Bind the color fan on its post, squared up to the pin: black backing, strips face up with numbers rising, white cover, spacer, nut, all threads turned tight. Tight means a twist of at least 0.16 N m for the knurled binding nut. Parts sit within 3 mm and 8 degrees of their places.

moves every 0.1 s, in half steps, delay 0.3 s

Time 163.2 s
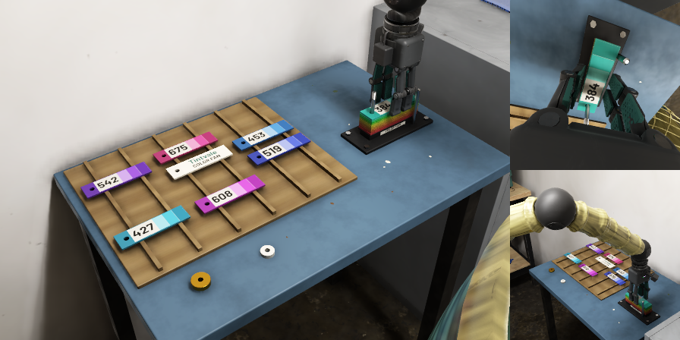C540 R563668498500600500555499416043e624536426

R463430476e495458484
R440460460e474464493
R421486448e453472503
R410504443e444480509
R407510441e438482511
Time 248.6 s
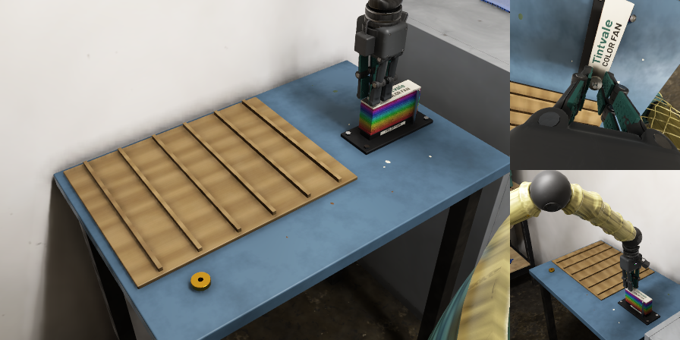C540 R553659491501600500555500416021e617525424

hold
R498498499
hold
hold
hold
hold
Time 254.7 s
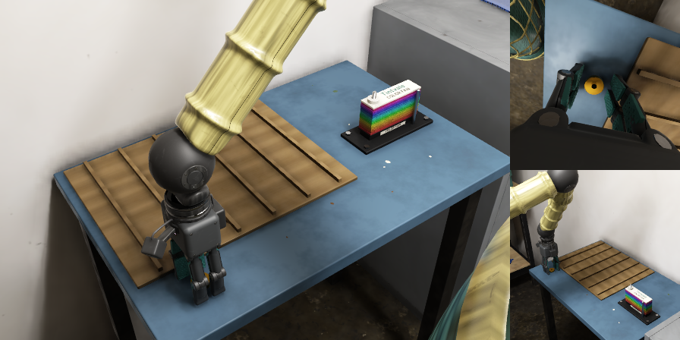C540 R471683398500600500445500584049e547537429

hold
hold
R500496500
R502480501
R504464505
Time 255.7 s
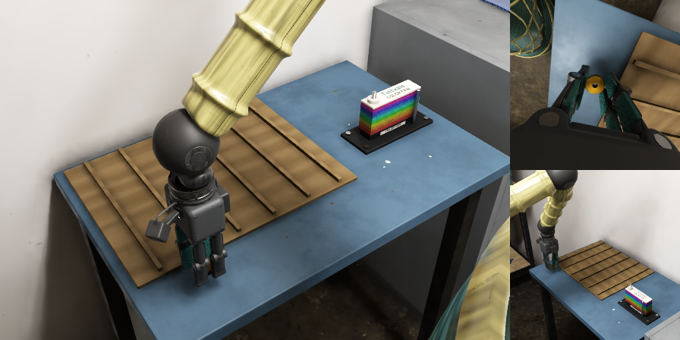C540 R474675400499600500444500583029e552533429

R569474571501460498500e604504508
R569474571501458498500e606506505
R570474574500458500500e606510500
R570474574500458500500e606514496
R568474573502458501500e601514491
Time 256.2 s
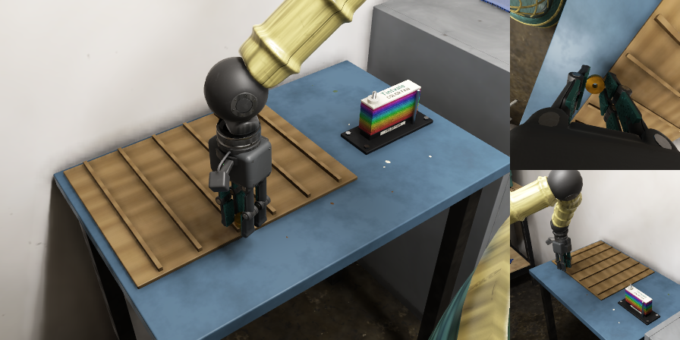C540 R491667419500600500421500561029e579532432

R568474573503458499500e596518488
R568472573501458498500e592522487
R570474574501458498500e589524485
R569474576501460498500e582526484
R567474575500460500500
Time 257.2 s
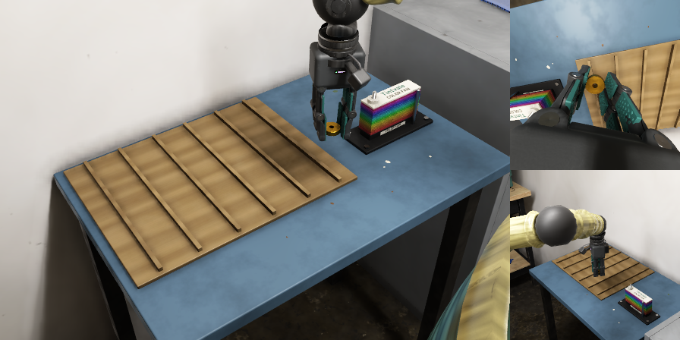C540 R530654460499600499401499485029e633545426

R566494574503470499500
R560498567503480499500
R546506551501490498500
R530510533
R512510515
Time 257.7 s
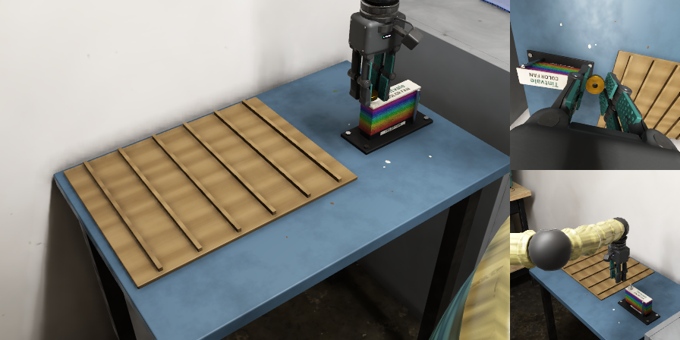C540 R550650480499600499412499453029e647555421

R501506503
R497502496
hold
hold
hold
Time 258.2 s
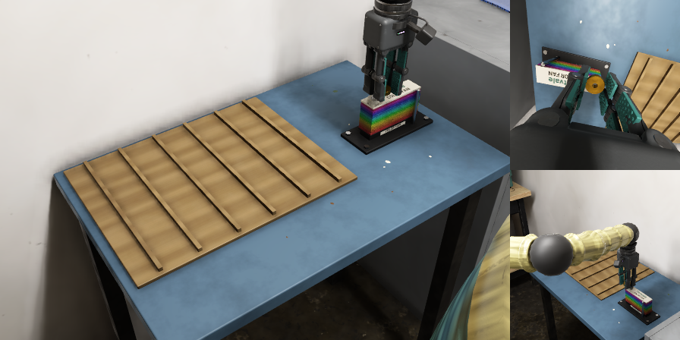C540 R556653487500600499413500450029e648556421

hold
hold
R498500499
R498500504
R495500509
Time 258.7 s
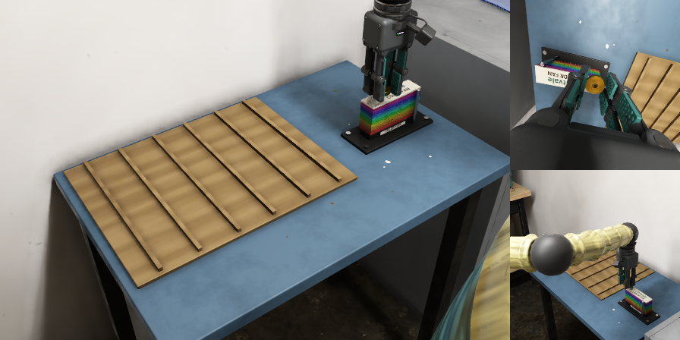C540 R555653487500600499413500451029e648556421

R495502511
R495502511
R495500509
R497500510502500501500
R497502510
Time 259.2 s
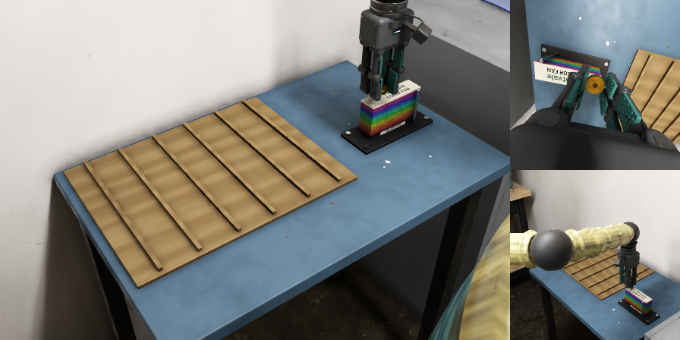C540 R554653488500600499413500451029e646555422

R495502509
R494502504
R496504500
R497506496
R497508496
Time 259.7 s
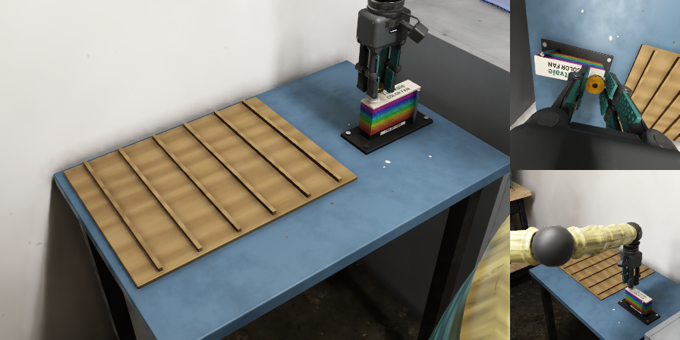C540 R553654491500600500413500451029e643554423

R499510497
R498508499
R497504496
hold
hold
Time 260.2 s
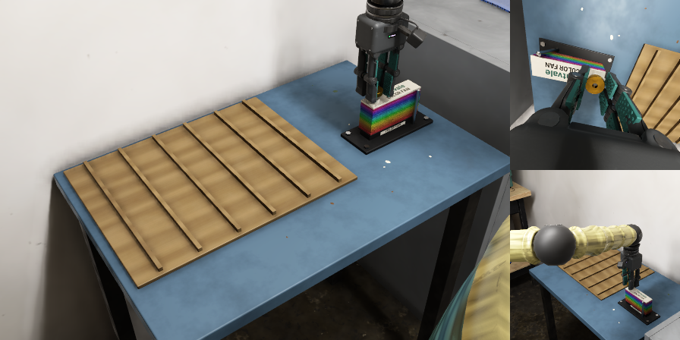C540 R553657491500600500413500451029e642554424

R496502498498544499500e474458502
R497500496498588499500e461436502
R496500498501604498500
R496500498501604498500
R497500496500604500500
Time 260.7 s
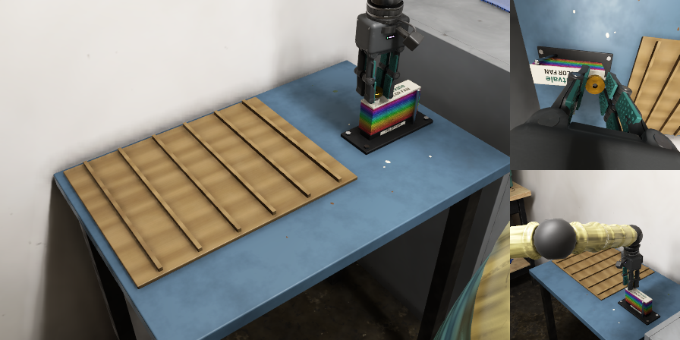C540 R553657491500600499404500471029e640550424

R497500496498604499500e479476501
R497500496498604499500
R496500498498606499500e475474501
R496500498498606499500
R496500498499606497500e469468500
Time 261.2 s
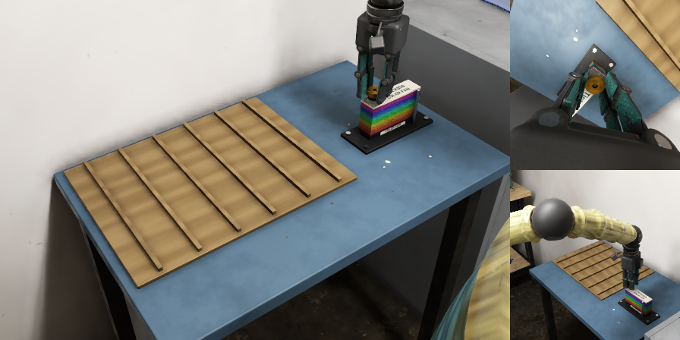C540 R553657491500600500424500564029e633539424

R496500498499608497500
R496500498498610499500e458464499
R498500499500610500500
R498500499498612499500e449462499
R498500499498614499500e445462499
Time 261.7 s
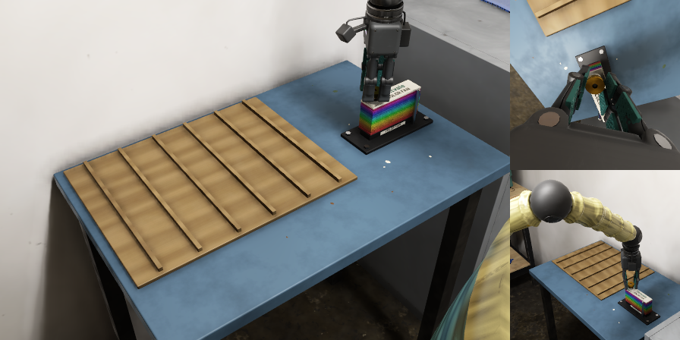C540 R553657491500600500515500599028e624529423

R498500499499614497500
R498500499498614499500e431462494
R498500499498614499500
R498500499499614497500e423466492
R498500499499614497500
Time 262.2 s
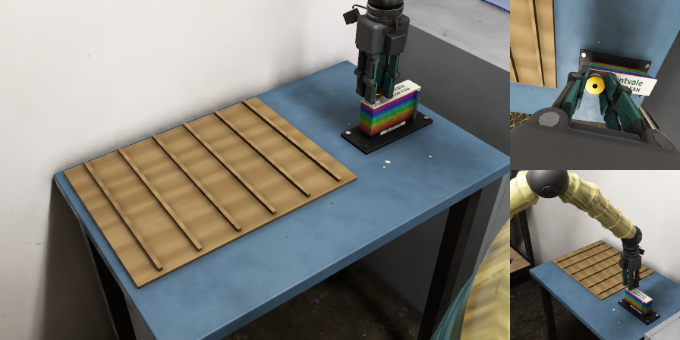C540 R553657491500600500594500534028e609518422

R498500499499614497500
R498500499499614497500e417478491
R498500499499614497500
R500500500499614497500
R500500500499606497500e424492490
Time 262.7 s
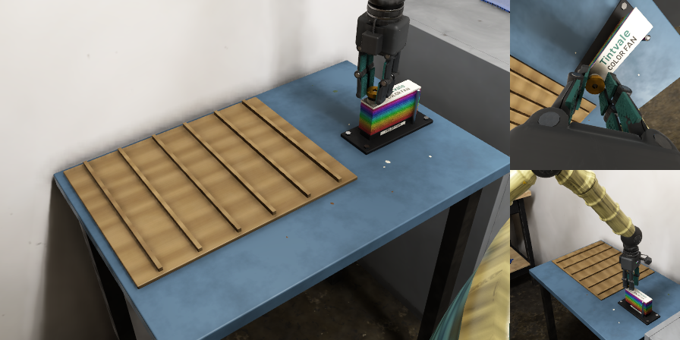C540 R553657491499600500573501432029e588509420

R498500499499564497500
hold
R500500500500502500500
hold
R500500500500500500510
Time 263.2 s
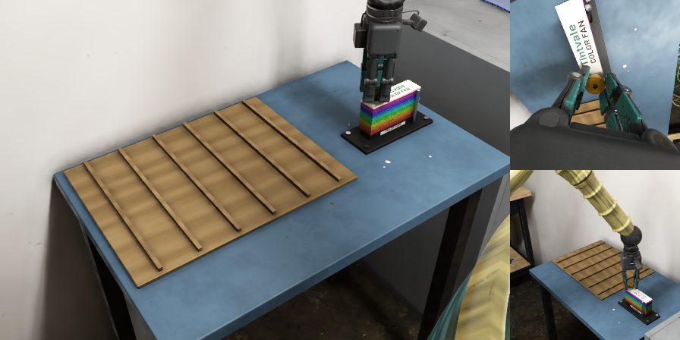C540 R553657491500600500498500400028e570506417

R500500500500498500500
R498500499500488500500
R499498497500448500500
R499498497500408500500
R501500498500390500500e580514511
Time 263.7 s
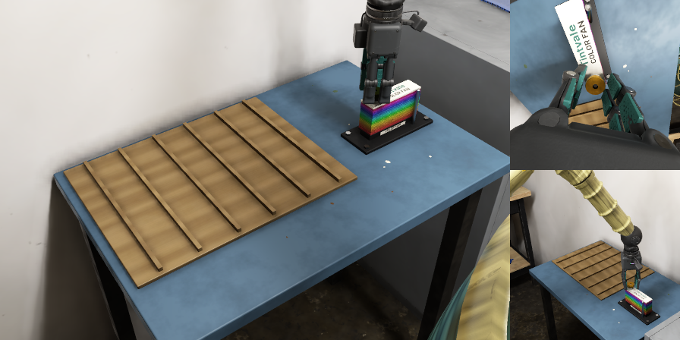C540 R553657491500600500500500400039e570506417

R500500500499386502500
R500498500499386502500
R499498497502388501500
R497498496502388501500e580530510
R499498497499386502500
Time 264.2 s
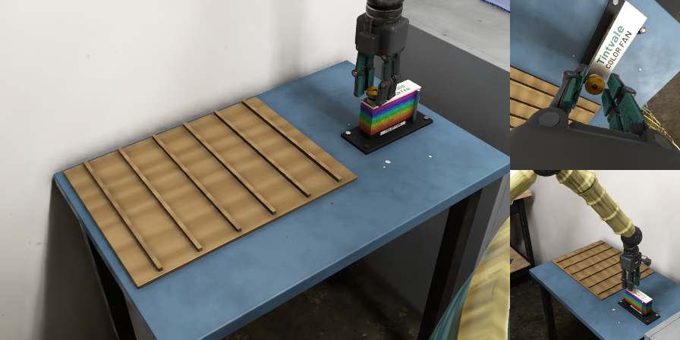C540 R553658491500600500579500439039e586509420

R500498500499386502500
R498500499502388501500
R496500498502388501500e567542505
R497498496500386500500
R499496497499388502500
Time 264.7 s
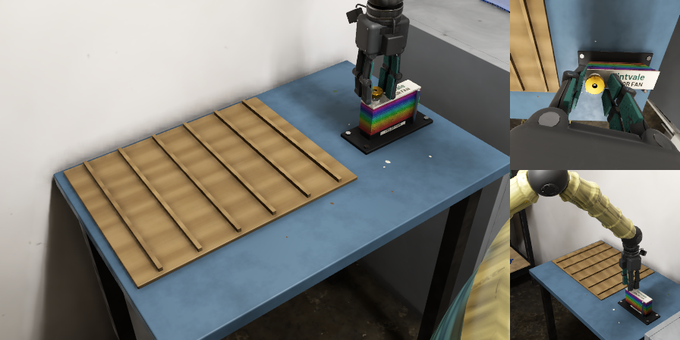C540 R553657491500600500591500542039e607517422

R498498499499392502500e552546504
R500500500502392501500
R501500498502392501500e542540501
R499498497499394502500
R497500496499396502500
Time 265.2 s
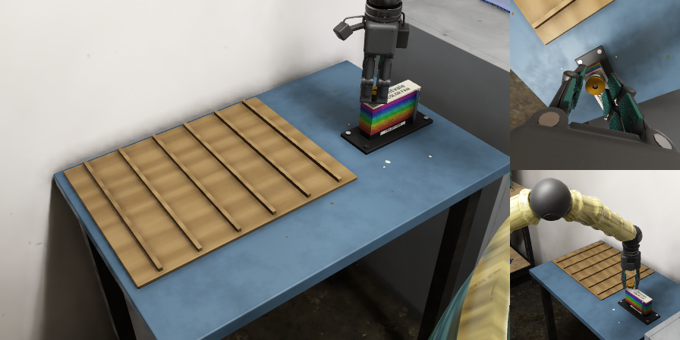C540 R553657491500600500508500600039e623529424

R496498498502396501500e527532500
R498498499502398501500
R501498498502398501500e522530500
R501500498500396500500
R498500499499396502500e518528500
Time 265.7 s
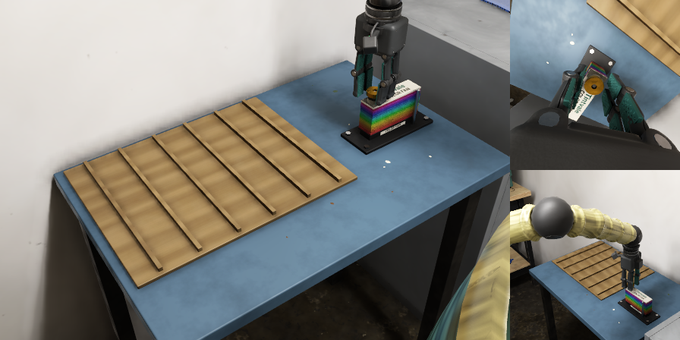C540 R553657491500600500419500559039e632539424

R498500499499398502500
R499498497502404501487e527544500
R499496497502442501500e525542499
R501500498500492500500
R495500497500544500500e468450501
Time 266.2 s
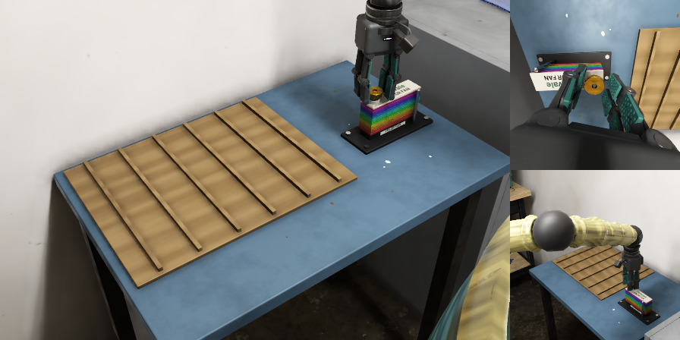C540 R553657491500600499406500466039e637546424

R496500498500586500500e450422501
R496498498501604498496
R496498498499606497500
R496498498499606497500e473470500
R499498497501606498500
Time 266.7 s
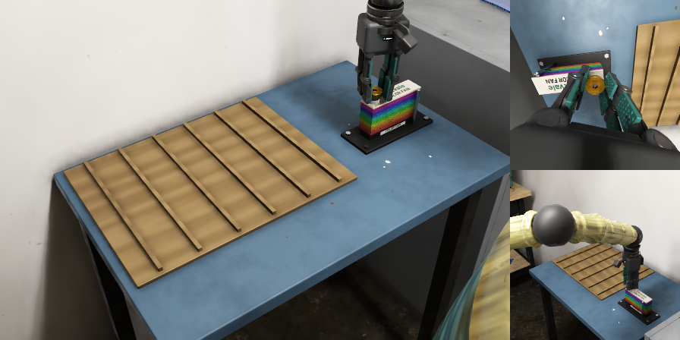C540 R553657491499600499400499492029e635542424

R499498497501606498500
R499498497498608499500e462464501
R498498499498610499500e462466501
R498498499498610499500
R498500499499612497500e447460498
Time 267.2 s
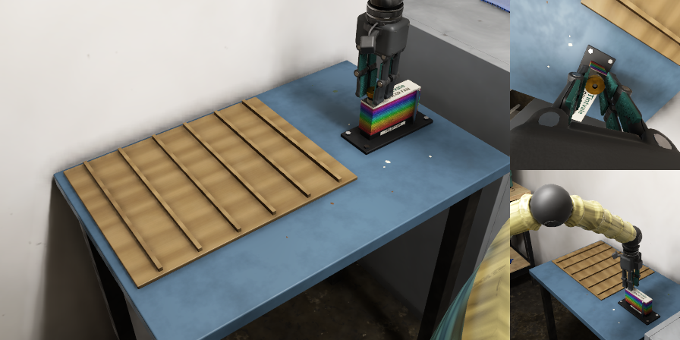C540 R553657491500600500440499580029e626532424

R499500497499614497500
R499500497498614499500
R499500497498614499500
R499500497499614497500e425462493
R499500497499614497500
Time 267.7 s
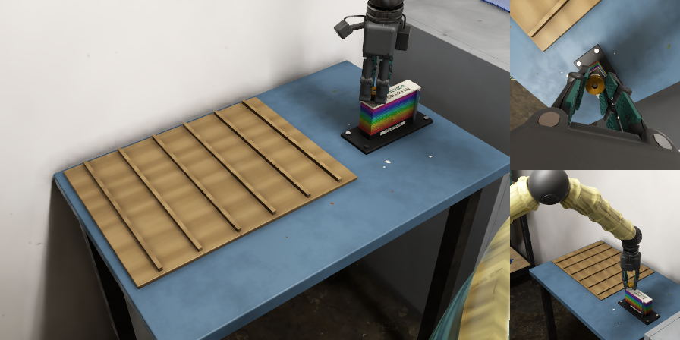C540 R553657491499600500541500591029e614521423

R499500497498614499500
R499500497499614497500
R499500497499614497500e419478492
R498500499499614497500
R501500498498614499500
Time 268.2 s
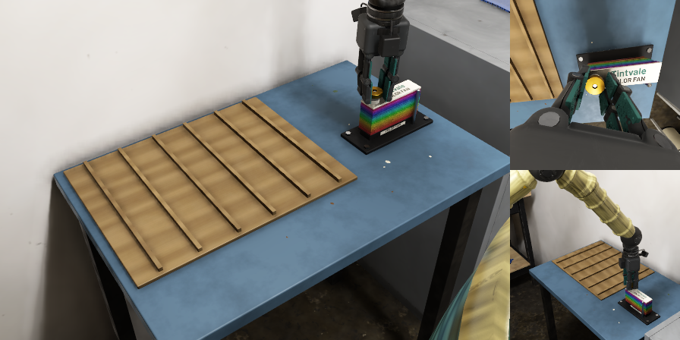C540 R553658491499600500600501506029e594511421

R500500500498614499500
R500500500499614497500
R500500500499614497500e417500487
R500500500499596497500
R500498500499550497500
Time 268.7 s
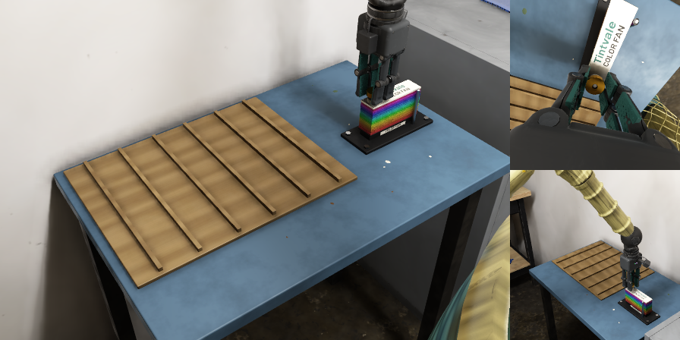C540 R553658491499600500551500414029e572506418

hold
hold
R500498500500498500510
R500498500500488500500
R500500500500448500500
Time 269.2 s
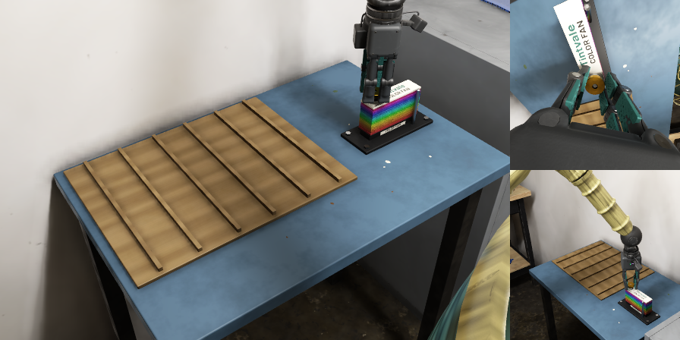C540 R553658491500600500498500400029e558506415

R501500498500408500500e568498512
R499498497500390500500
R499498497499386502500
R496498498499386502500
R498498499502386501500e582514511
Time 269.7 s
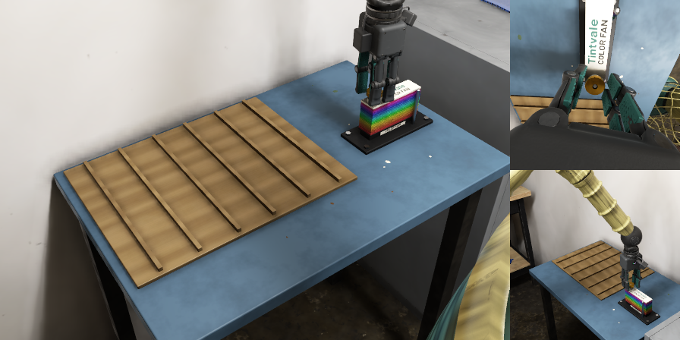C540 R553658491500600500545500411039e566506417

R500498500502388501500
R501500498499388502500
R499500497499386502500
R498500499502386501500e580532510
R498498499502388501500
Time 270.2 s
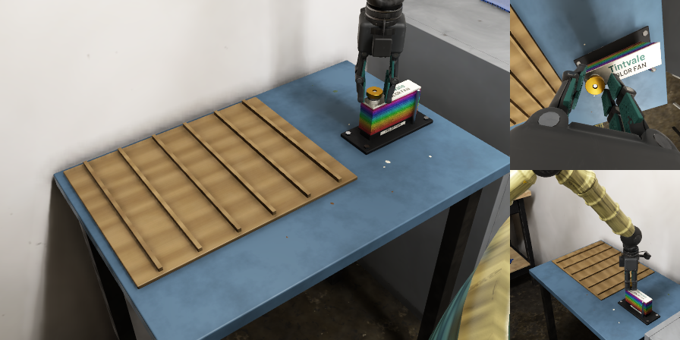C540 R553658491500600500600500499039e587509420

R499498497499388502500
R499498497499388502500
R498498499502388501500e565544504
R498498499502390501500
R499500497500392500500
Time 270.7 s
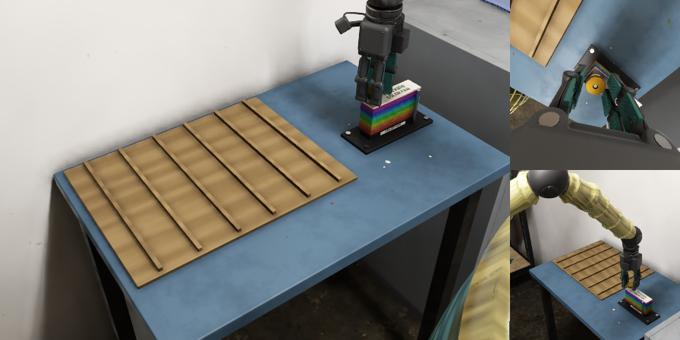C540 R553658491500600500547500588039e608518423

R499500497499392502500e547544504
R498500499501392503500
R500498500502394501500e539540502
R499498497500396500500
R499498497500396500500
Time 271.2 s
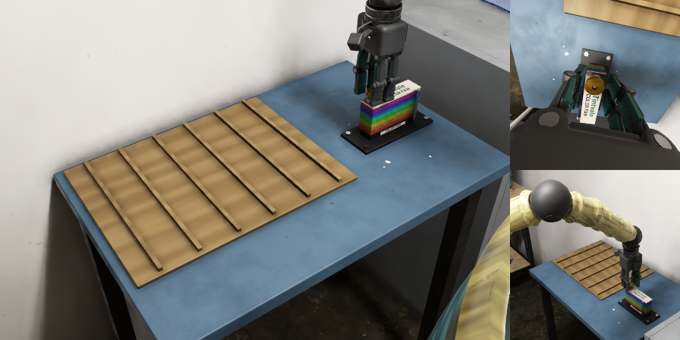C540 R553658491500600500446500584039e624530424

R498498499501396503500e527534500
R499498497501398503500
R499498497502398501500e522530500
R499500497500410500487
R498500499500452500500
